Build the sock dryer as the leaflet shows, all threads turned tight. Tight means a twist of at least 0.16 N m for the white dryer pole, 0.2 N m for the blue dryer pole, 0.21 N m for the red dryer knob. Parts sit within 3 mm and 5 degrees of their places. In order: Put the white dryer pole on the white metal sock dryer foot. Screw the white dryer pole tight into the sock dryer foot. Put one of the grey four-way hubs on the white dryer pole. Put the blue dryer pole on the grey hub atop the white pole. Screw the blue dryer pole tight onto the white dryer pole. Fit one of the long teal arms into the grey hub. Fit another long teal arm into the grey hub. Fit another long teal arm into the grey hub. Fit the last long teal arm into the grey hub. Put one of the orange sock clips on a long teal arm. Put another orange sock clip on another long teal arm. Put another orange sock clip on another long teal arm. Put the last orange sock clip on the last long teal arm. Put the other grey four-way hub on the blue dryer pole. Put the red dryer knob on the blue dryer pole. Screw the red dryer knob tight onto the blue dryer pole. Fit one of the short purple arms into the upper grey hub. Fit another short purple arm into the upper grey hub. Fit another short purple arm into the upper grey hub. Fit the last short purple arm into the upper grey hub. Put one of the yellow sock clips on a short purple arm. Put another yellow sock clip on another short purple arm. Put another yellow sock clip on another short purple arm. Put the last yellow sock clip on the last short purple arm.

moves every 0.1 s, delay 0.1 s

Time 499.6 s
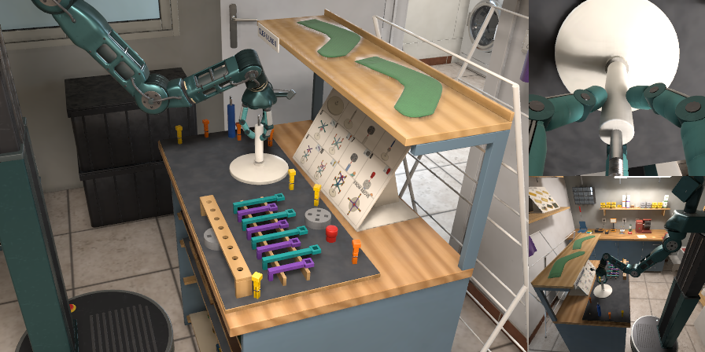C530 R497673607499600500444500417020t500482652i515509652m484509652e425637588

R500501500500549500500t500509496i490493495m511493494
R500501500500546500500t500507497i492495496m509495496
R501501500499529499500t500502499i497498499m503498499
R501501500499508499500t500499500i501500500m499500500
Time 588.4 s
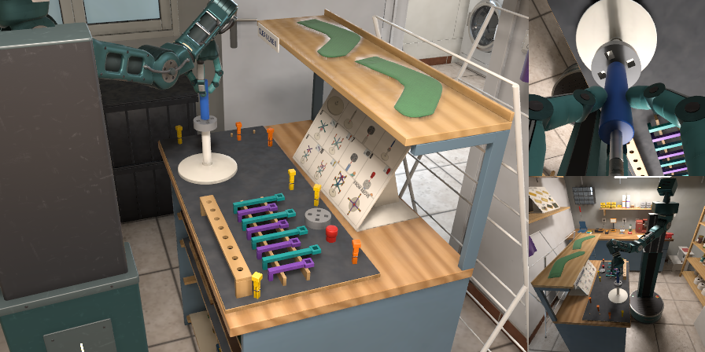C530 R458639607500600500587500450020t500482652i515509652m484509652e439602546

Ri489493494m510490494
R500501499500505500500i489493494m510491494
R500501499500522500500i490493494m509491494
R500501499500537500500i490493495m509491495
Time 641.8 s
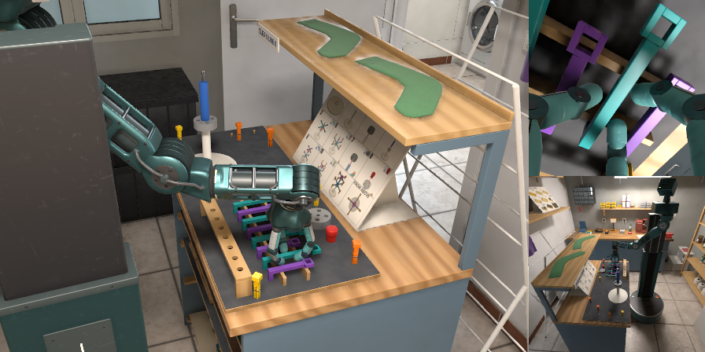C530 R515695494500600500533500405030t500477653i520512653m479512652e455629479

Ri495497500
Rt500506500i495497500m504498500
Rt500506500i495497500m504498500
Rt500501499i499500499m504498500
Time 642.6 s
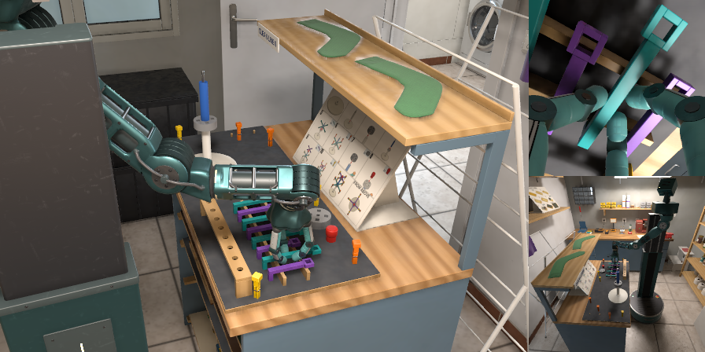C530 R515695494500600500533500405017t500482653i515509652m487508653e455629479

Rt500507497i493496497m506497496
Rt500508497m506497496
Ri494496497m506496496
hold
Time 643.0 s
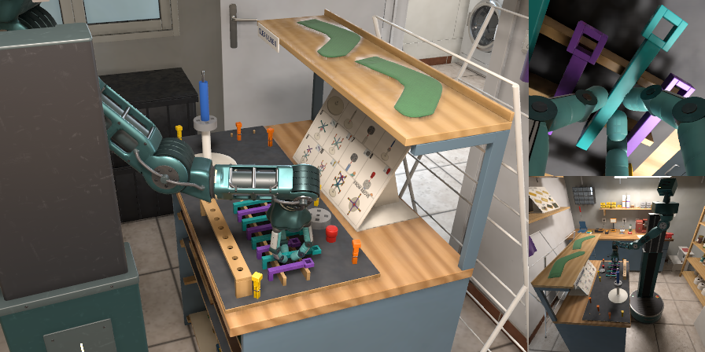C530 R515695494500600500533500405013t500482653i512507651m488507652e455629479

Ri496497498
Rt500508497m505497498
hold
R500498500i497497499m504497498
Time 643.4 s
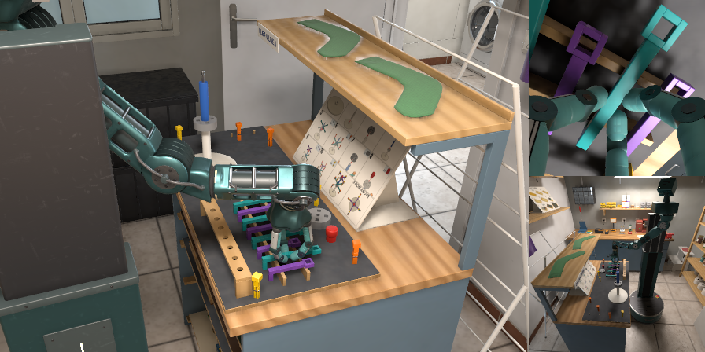C530 R515695494500600500533500405013t500482653i512507651m489507652e455629479

R500486500i497496499m504496498
R500473502500498500500i497496498m504496497
R505471513500490501500i497496498m504496498
R510476527499481502500i497496498m504496498
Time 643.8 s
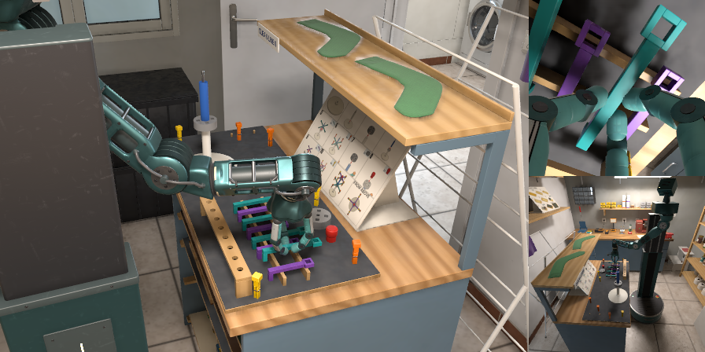C530 R516686496500600500538500408013t500482653i512507652m489506652e456627480

R511483536499474502500i498496498m503496498
R508491539499470501500i498496498m503496498
R503495537500468499500i498496498m503495498
R499497533500469498500t500509496i498496498m503495498
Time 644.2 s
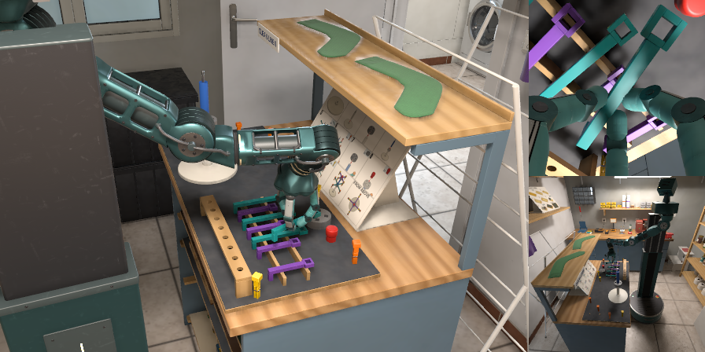C530 R519682510499600499568500427013t500482653i512507652m489507652e465616488

R496498529500469497500i498495498m503495498
R495498527500469496500i498495499m503495498
R495499525499469496500i498495499m503495498
R495500524499469496500i498495499m503495498
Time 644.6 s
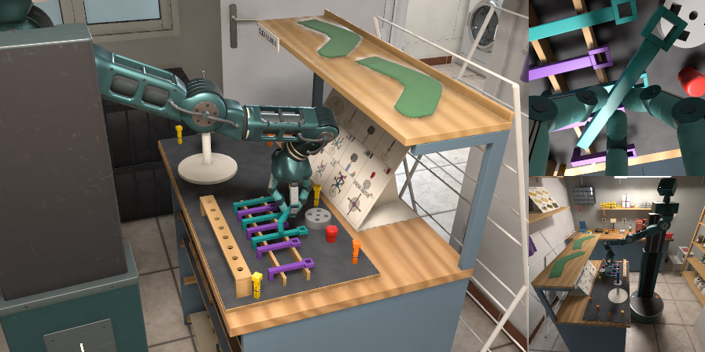C530 R517681523505600499595495470013t500483653i512507652m489507652e470603501

R495500522499469496500i498495498m502495498
R494501520499469496500i498495498m502495498
R494501520499469497500i498495498m502495498
R493502519499469498500i499495498m502495498
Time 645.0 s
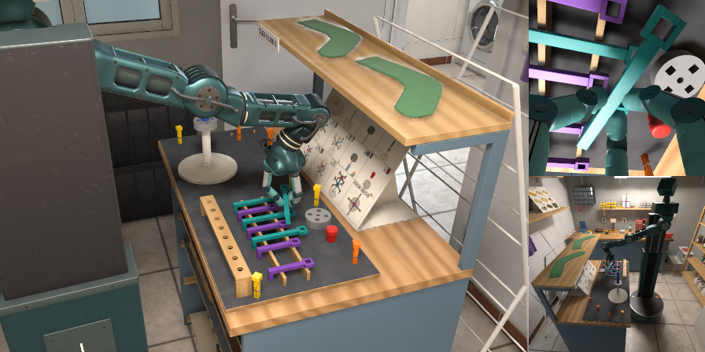C530 R515681532511599501598489515013t500483653i512507652m489507652e468601510

R493501518499469498500i499495498m502495498e492501517
R492501517499469499500i499495498m502495498e490509515
R491500516498470500500i498495499m502495498
R491499515498469501500i498495499m502495498
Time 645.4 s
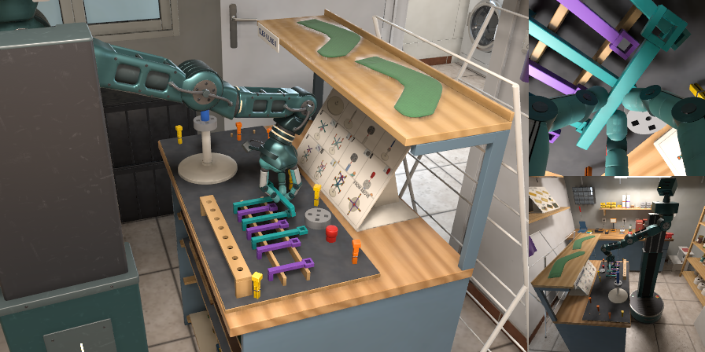C530 R512682540511599505581489557013t500483653i512507652m489507652e465601517

R490498515498469502500i498495499m502495498
R490497516497469502500i498495498m502495498
R489496518497469502500i498495498m502495498
R489495519497469502500i498495498m502495498
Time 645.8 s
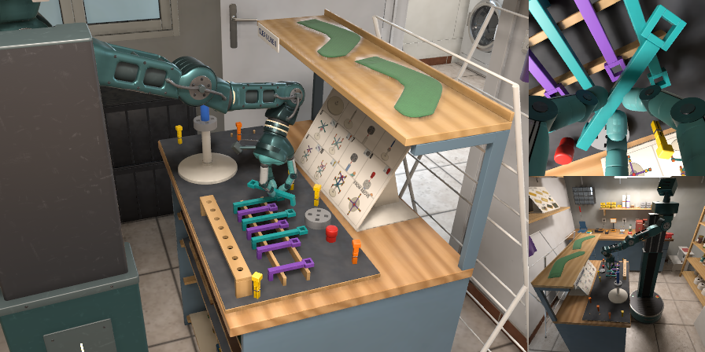C530 R508681545506600505553493585013t500483653i512507652m488507652e462601522

R489495519497469502500i499495498m502495498
R489494520497469502500i499495498m502495498
R488492521497469502500i499495498m502495498
R486490522497469502500i498495498m502495498
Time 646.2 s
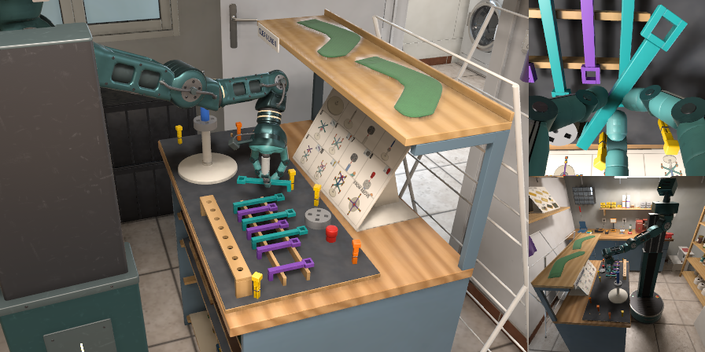C530 R502678555501600502504498600013t500483653i512507651m488507652e453607530

R484488523498468501500i498495499m502495498
R483486523499468501500i499495499m502495498
R481484523499469501500i498495499m502495498
R479482522500469500500i498495498m502495498
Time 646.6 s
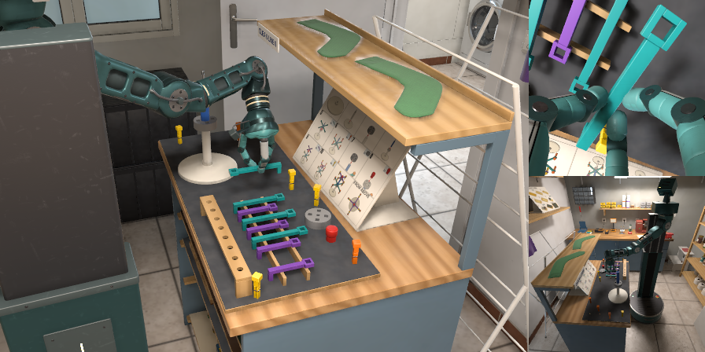C530 R496673563499600499464500593013t500483653i512507652m488507652e446613532

R477482521500469500500i498495498m502495498
R476481520500468500500i498495498m502495498
R475480519501468501500i499495498m502495498
R475480518501469501500i499495498m502495498
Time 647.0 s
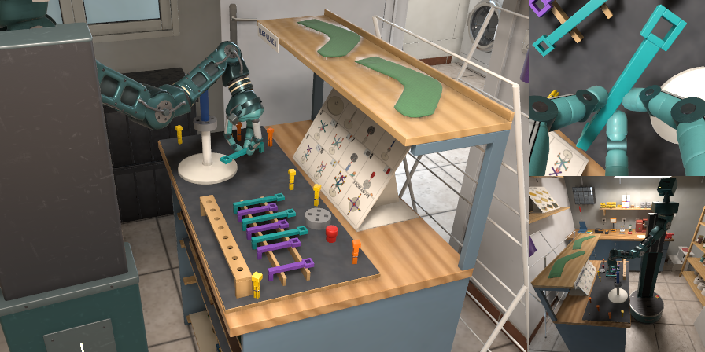C530 R487665572500600499426500567013t500483653i512507652m488507652e436621533

R475480517501469500500i499495498m502495498
R475480516500468500500i498495499m502495499
R474481515500468500500i498495499m502495499
R475482515500469500500i498495499m502495498
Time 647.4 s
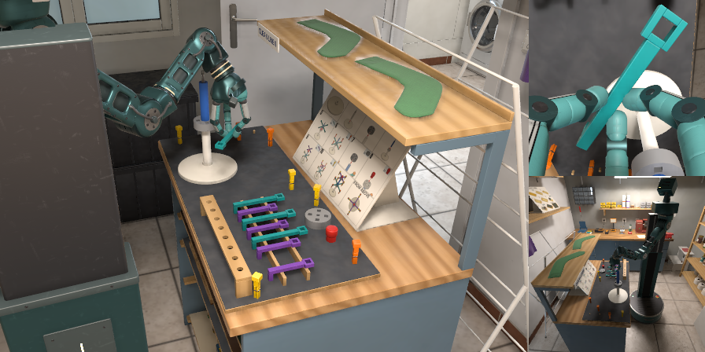C530 R476656579500600500404500527013t500483653i512507652m488507652e429626533

R476484514500470499500i498495498m502495498
R477486514500471497500i498495498m502495498
R480489513500474496500i498495498m502495498
R484494512500479495500i499495498m502495498
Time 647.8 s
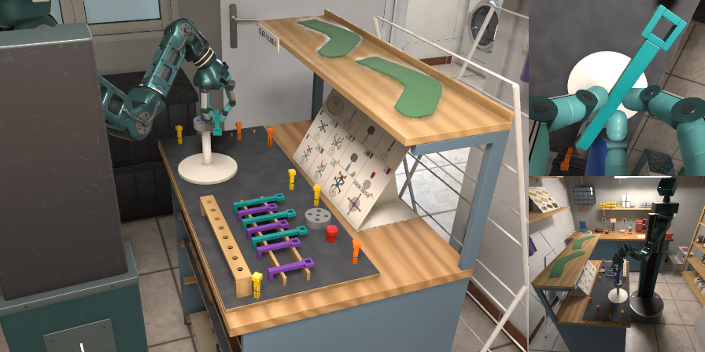C530 R465649586504600500402504479013t500483653i512507652m488507652e421629533

R490504509500487495500i499495498m502495498
R495511506501493497500i499495498m502495498
R499510502500497499500i499495499m502495498
Ri499495499m502495498
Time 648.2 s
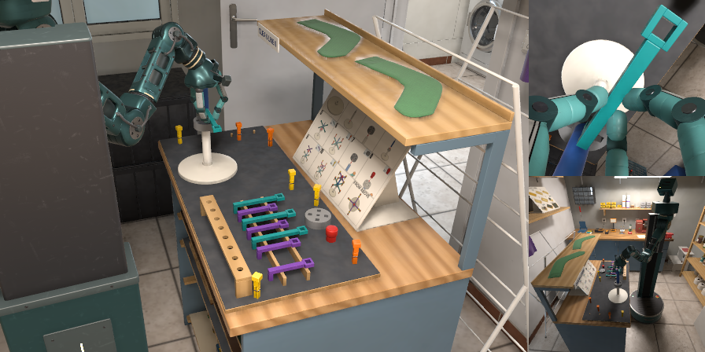C530 R462652589509600501406509466013t500483653i512507651m489507652e418632531

Ri498495499m502495498
R500500500501500500500i498495498m502495498
Ri498495498m502495498
Ri498495498m502495498
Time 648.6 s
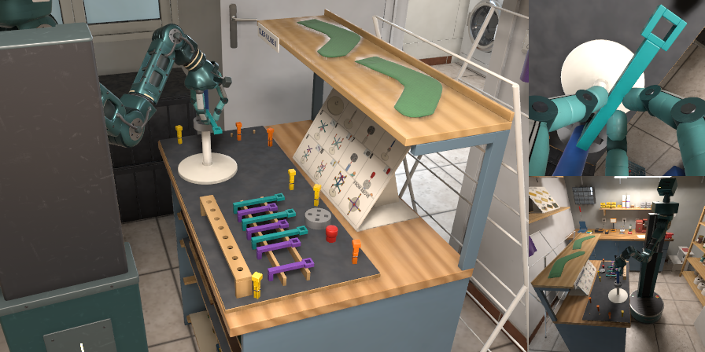C530 R462652589509600502406509466013t500483653i512507652m488507652e418632531

Ri499495498m502495498
R500502498500501501500i499495498m502495498
R500504498500502501500i499495499m502495499
R500504498i499495499m502495498
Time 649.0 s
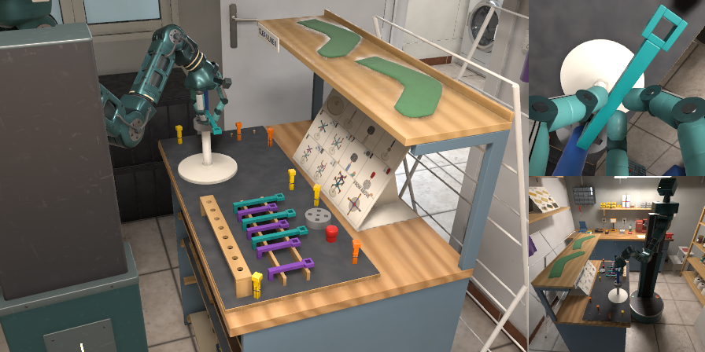C530 R462653588508600501406508467013t500483653i512507651m488507652e418632531

R500504499i498495499m502495498
R500504500i498495498m502495498
R500504500i498495498m502495498
R500504500i498495498m502495498
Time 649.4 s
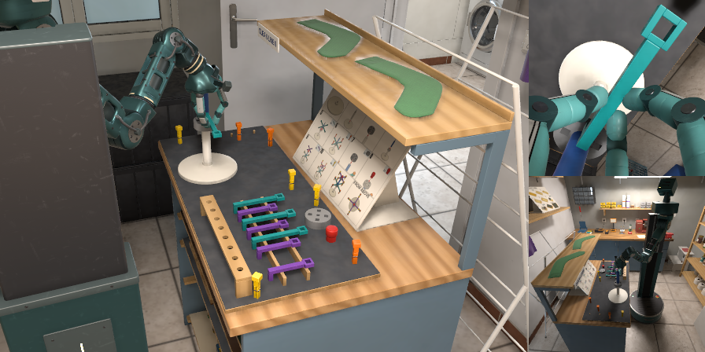C530 R462655588508600501406508468013t500483653i512507652m489507652e418633530

R500504500i499495498m502495498
Ri498495499m502495499
Ri498495499m502495499
Ri498495499m502495499
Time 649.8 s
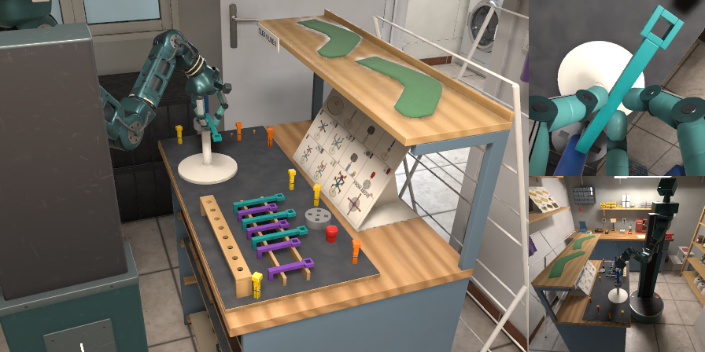C530 R462656588508600502406508468013t500483653i512507652m489507652e418633530

Ri498495498m502495498
Ri498495498m502495498
R500498500i498495498m502495498
R500495500i498495498m502495499
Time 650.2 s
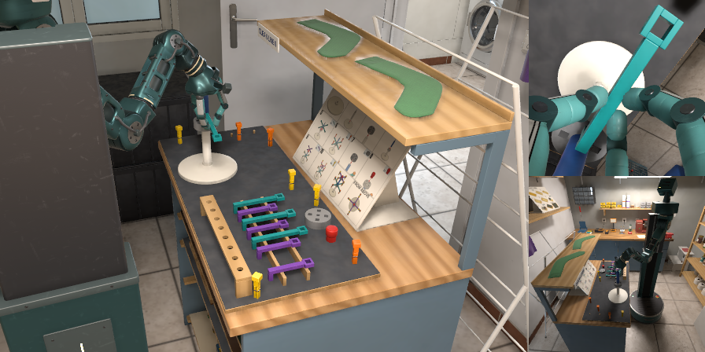C530 R462656588508600501406508468013t500483653i512507652m489507652e418633530

R500494500i498495498m502495499
R500494499i499495498m502495498
Ri499495498m502495498
R500498500i499495498m502495498
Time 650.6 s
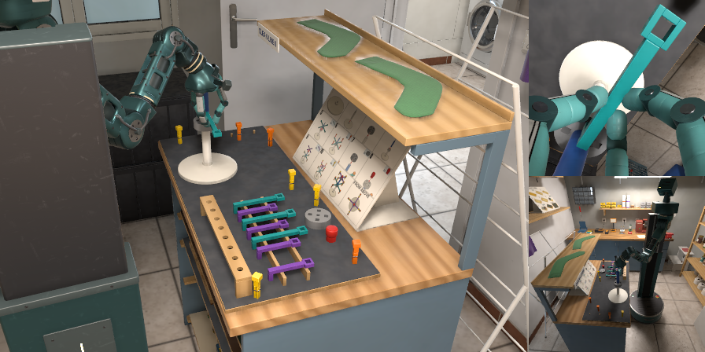C530 R462653588508600501406508468013t500483653i512507652m489507652e418633531

Ri499495498m502495498
Ri499495499m502495498
R500500500500500501500i499495499m502495498
Ri499495499m502495498
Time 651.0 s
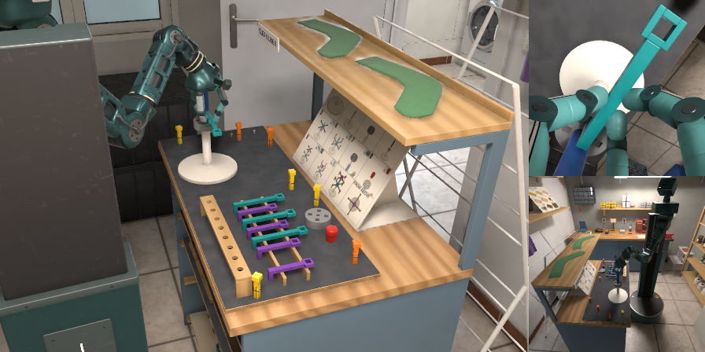C530 R462653588508600501406508468013t500483653i512507652m489507652e418632531

R500500500500499501500i498495498m502495498
R499502500i498495498m502495498
R500503500i498495498m502495498
R500504500i499495499m502495498
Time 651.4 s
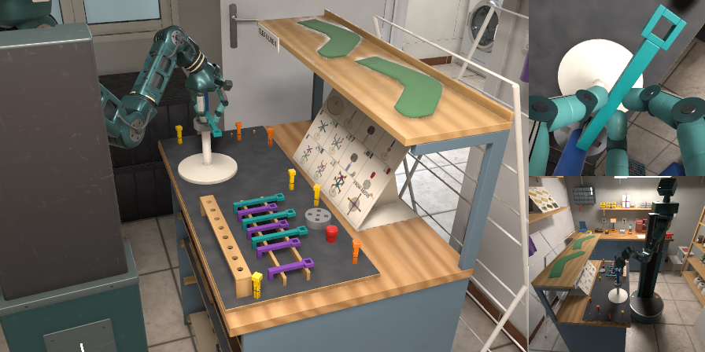C530 R462654588507600501406507467013t500483653i512507652m489507652e419632531

R500504500i499495499m502495498
R499505500i499495499m502495498
R499504500i498495498m502495498
R500502500i498495498m502495498
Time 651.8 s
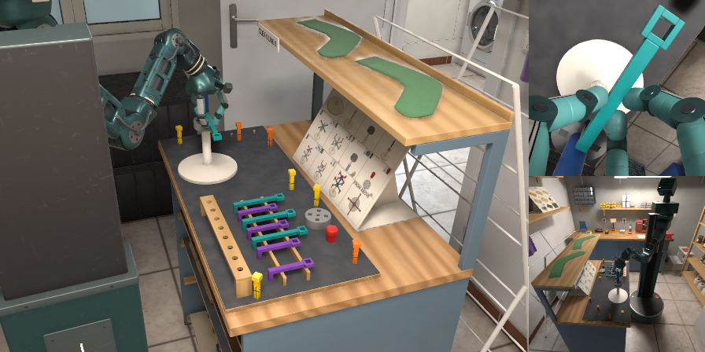C530 R462656588507600501406507467013t500483653i512507652m489507652e418633530

Ri498495498m502495498
Ri498495498m502495498
Ri498495498m502495498
R500500500i499495498m502495498
R500501500i499495498m502495498
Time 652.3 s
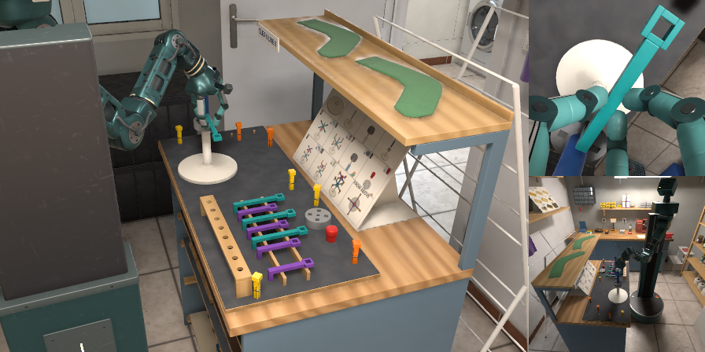C530 R462656588507600501406507467013t500483653i512507652m489507652e418633530

R500502501499500500500i499495499m502495499
R499503501498500500500i498495499m502495499
R499503501498500499500i498495499m502495499
R500504500i498495498m502495498
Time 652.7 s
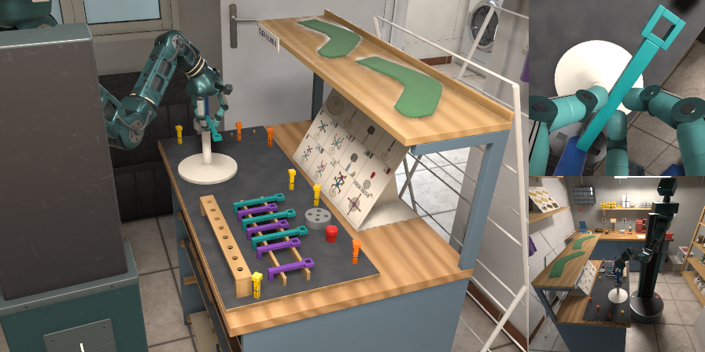C530 R462657589507600499406507467013t500483653i512507652m488507652e418633530

R500505499500500500500i499495498m502495498
R500504499i499495498m502495498
R500503500i499495498m502495498
R500503500i498495498m502495498
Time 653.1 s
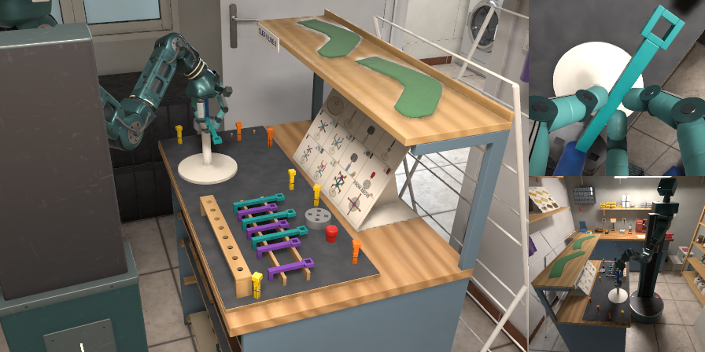C530 R462659589507600500406507467013t500483653i512507652m489506652e418633530

R500503500t500507497i499496499m501497499
R500503500t500502499i500499500m500499500
Rt500499500i501500500m499500500
Rt500499500i501501500m499501500
R500502500t500498500i502501500m498501500
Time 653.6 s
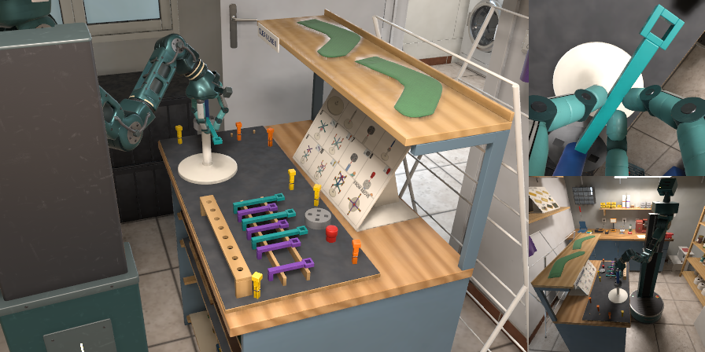C530 R462659588507600500406507467015t500481653i513507652m488507652e418634530

Ri503502500m497502500
Rt500496499i505503500m496503500
Ri503502500
Rt500499500m496502501
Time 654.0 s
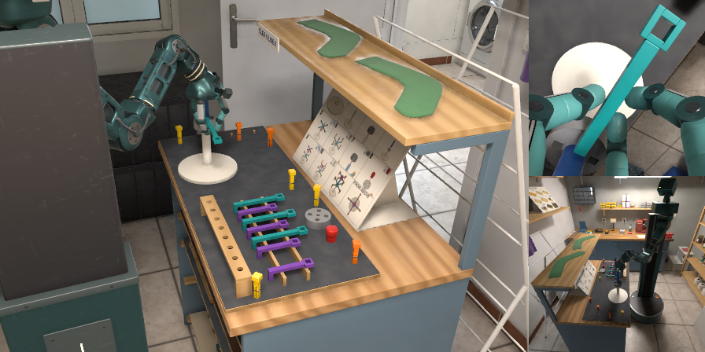C530 R462660588507600499406506467022t500478653i516509651m485509652e417634529

Rt500501500i501501501
hold
hold
R501486498501501500500
R503474495501503501500
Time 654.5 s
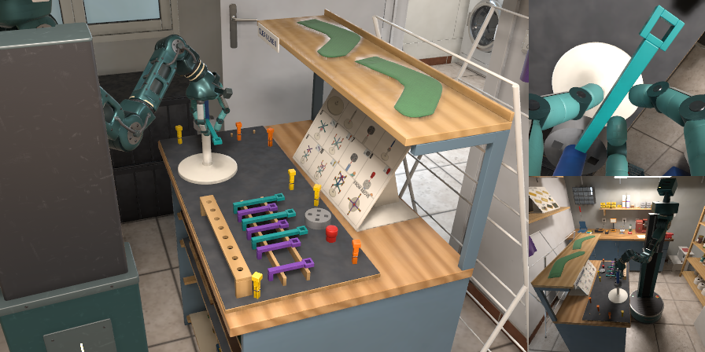C530 R462659588507600499406506467026t500478653i518510652m482510653e418633530

R513474486501512504500
R523483478500522506500i501501500m499501500
R530492474500528505500
R532500473500531503500
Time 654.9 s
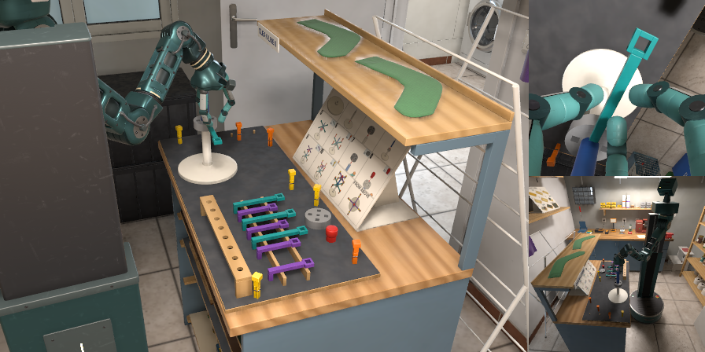C530 R469650582501600500401501489026t500478653i518511652m482511653e425629532

R530507474500531501500
R527512475500531500500
R524519477500531500500
R522525478499531500500t500499500i501500500m499500500
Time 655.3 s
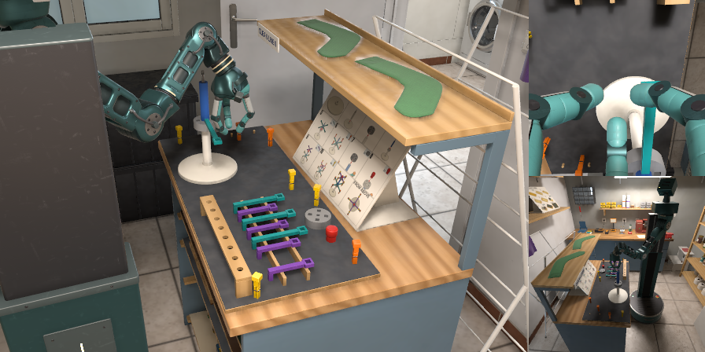C530 R481653571499600501406499534027t500478653i519511653m481511653e432627529

R520532478499531500500
R517536478499531500500
R514539479500531499500
R512540480500530499500
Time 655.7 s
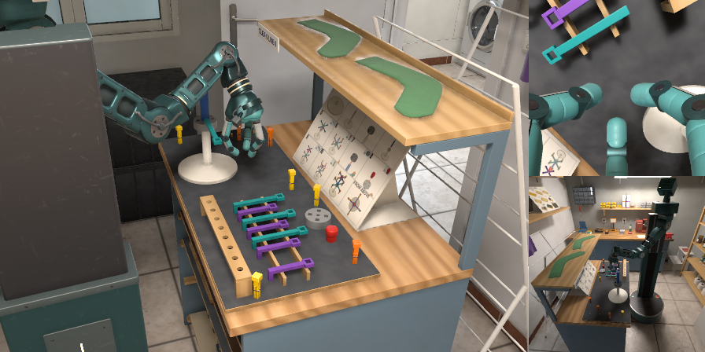C530 R489667562499600500431499572029t500477653i520511653m480511653e436627526

R510540480500527499500
R509537483500523499500
R505531488500516499500
R503525493500510499500
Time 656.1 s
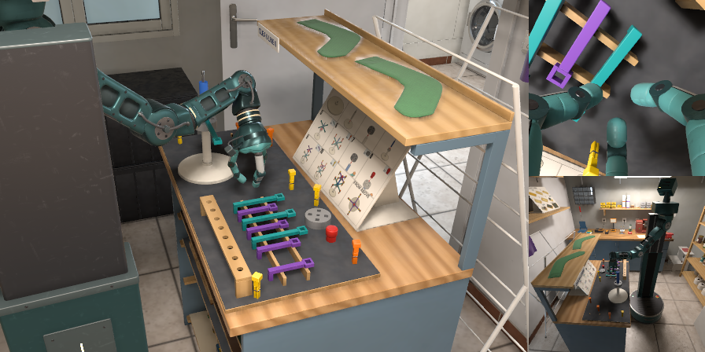C530 R494684554500600500462500592029t500477653i520511653m480511653e440626524

R501514497
hold
hold
R500506501501500501500
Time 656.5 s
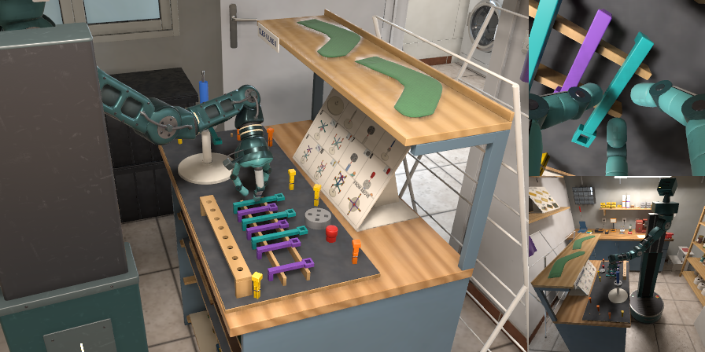C530 R494689553501600500467500594029t500477653i520511653m480511653e440626524

R500512502
R500512502
R500509501
R500506500
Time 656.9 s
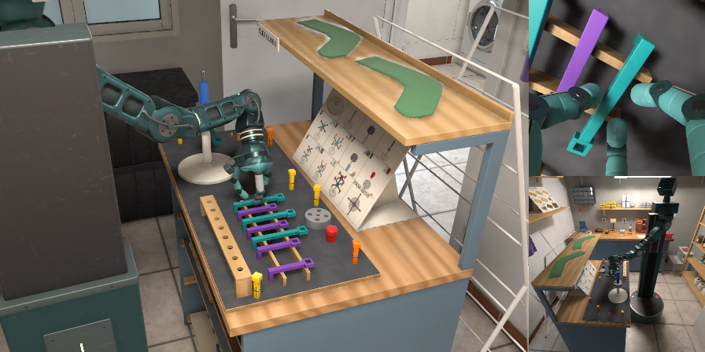C530 R494693553500600501467499594029t500477653i520511653m480511653e441624525

R500504500
hold
hold
Rt500503500i497499500m503498500
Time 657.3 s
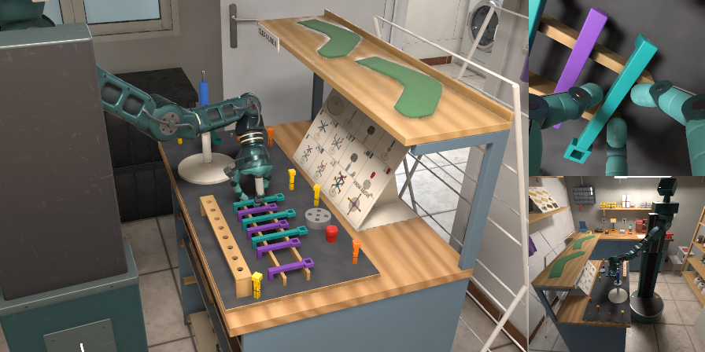C530 R494695553500600501467499594029t500477653i520511653m481511653e442624525

Rt500506500i496497500m505497500
hold
Rt500506500i495497500m505497500
Rt500501500i495497500m505497500
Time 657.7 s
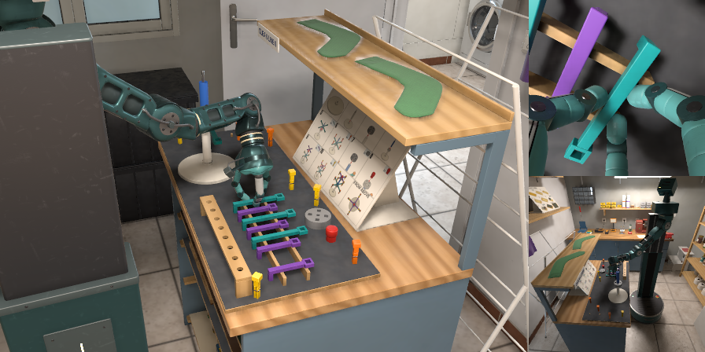C530 R494695553500600501467499594019t500482653i516509653m485509653e442624525

Ri495497500m501500500
Ri494497499m500500499
Ri494496499
Rt500503499i498499499m502499499
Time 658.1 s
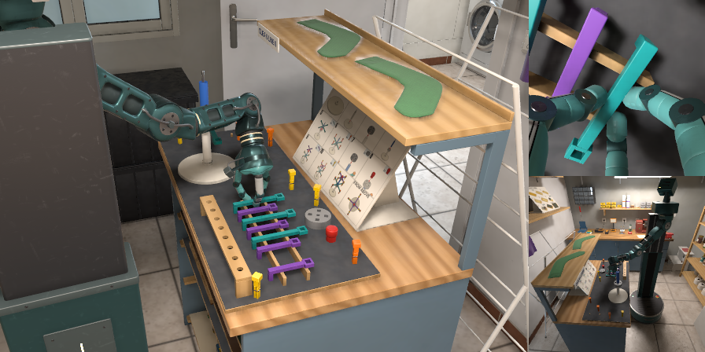C530 R494695553500600501467499594016t500481653i512507653m486508653e442624525

Rt500507497i495497496m507496497
Rt500509496i493496495m509495496
Rm507496497
Rt500507497i494496497m505497498
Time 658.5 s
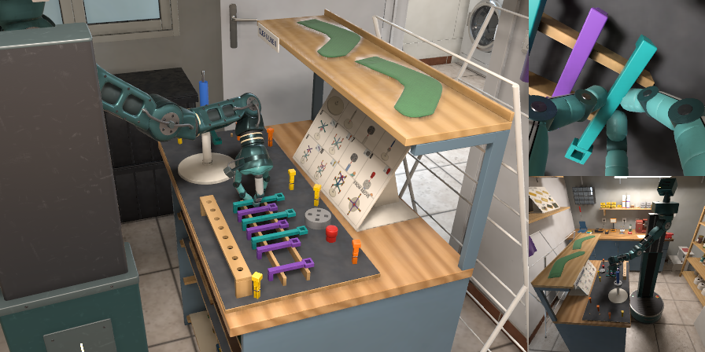C530 R494695553500600501467499594012t500482653i511506652m489506652e442624525

Ri495496498m504497498
Ri495496498m504497498
R500497500
R500486499t500508497i496496497m504497498
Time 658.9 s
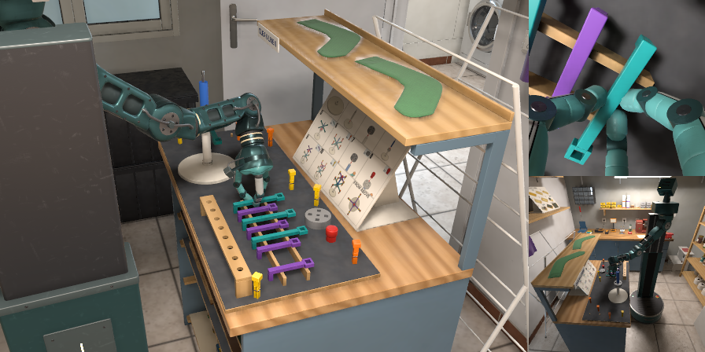C530 R494694553500600501467499594012t500482653i510506652m489506652e442624525

R500473501500499500500i496496497m503497498
R500466513500492500500i496496497m503497498
R499466527499482500500i496495498m503496498
R499470539499475500500i497495498m503496498
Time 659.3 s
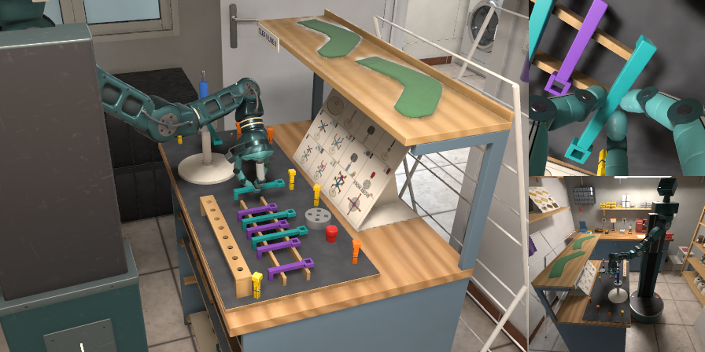C530 R494682559500600501456499590012t500482653i510506652m489506652e440623527

R499475545500471500500i497495498m503496498
R496478548500469500500i497495497m503496498
R493479547500469500500i497495497m503496498
R490479547500469500500t500508496i497495497m502496498
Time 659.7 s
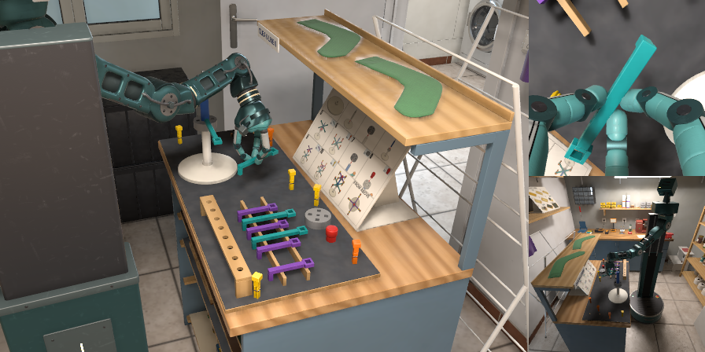C530 R492672578499600500422500562012t500482653i510506652m489506652e439615537

R487479548500469500500i497495498m502496498
R484480548501469500500i498495498m502496498
R482480547501470500500i497495498m502496498
R480480546501470500500i497495498m502496498
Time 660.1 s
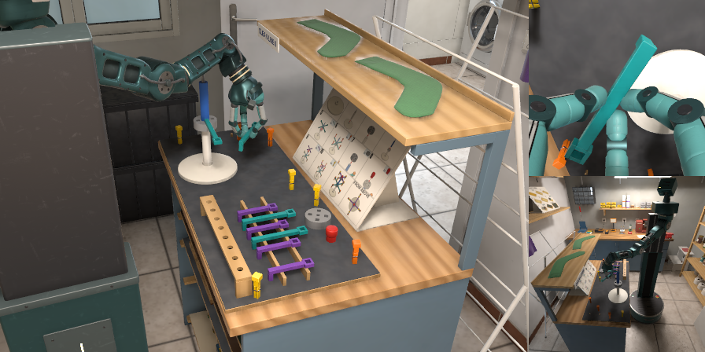C530 R486663598499600499402500521012t500482653i510506652m489506651e435606546

R478479546501469500500i497495498m502496499
R476479546502469499500i497495498m502496499
R473478546502471498500i497495498m502495499
R469479543503474498500i497495498m502495498
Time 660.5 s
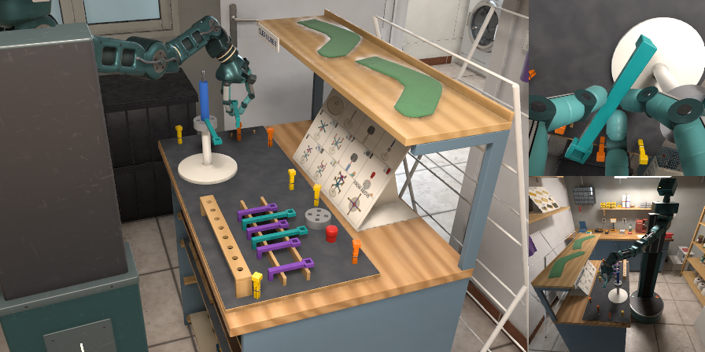C530 R475654618501600500403501477012t500482653i510506652m489506652e430596554

R465480540504477498500i497495498m502495498
R459483529503486499500i497495498m502495498
R455486517501496499500i497495498m501495498
R460495497500507499500i497495498m501495498
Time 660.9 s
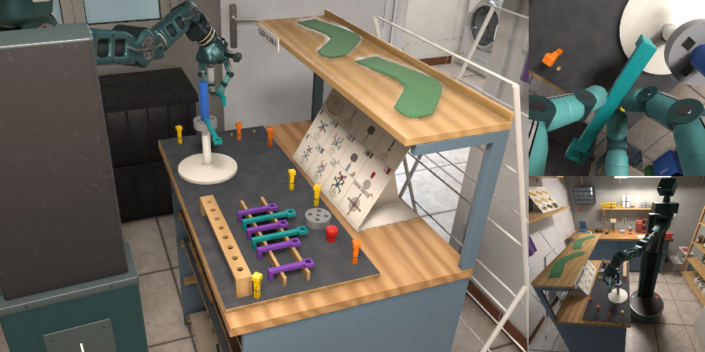C530 R459647630503600504410504456012t500482653i510506652m489506652e421595558

R470502483500513498500t500509496i497495498m501495498
R484513481500512498500i497495498m501495499
R495517488500507498500i497495498m501495499
R500513495i497495498m501495499
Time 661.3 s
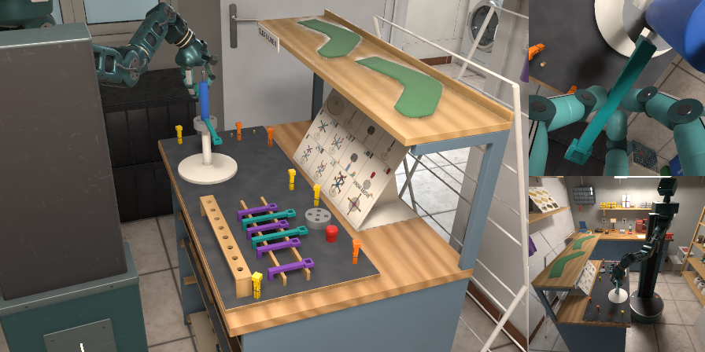C530 R450651624506600504405507470012t500482653i510506652m489506652e414607554

R501505499i497495498m502495499
Ri497495498m502495499
Ri497495498m502495499
R500500499499500500500i497495498m502495498
